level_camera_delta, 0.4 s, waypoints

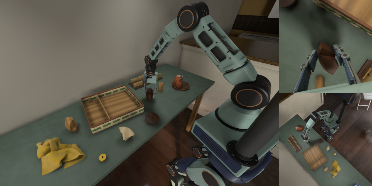R 73 590 777, 0 100 0, -95 0 30, 53. Base. Camera 643, -1 60 80, 100 1 0

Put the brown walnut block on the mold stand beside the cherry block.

R515374508500494499497 B500500500
